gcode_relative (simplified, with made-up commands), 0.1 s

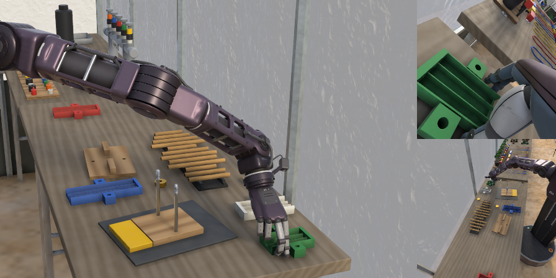R 183 -692 14, 1 0 -100, -74 -68 0, 67, tips 13 0 105, 20 86 106, 5 74 105, -8 34 55, -18 33 50. Base. Camera -953 -975 676, 88 33 -35, 36 -93 2

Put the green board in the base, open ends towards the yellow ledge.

G91 G1 X0.0 Y-0.2 Z2.2 A0.0 B0.0 C0.0 S61.6
M100 (middle) 0.0 -1.5 0.0
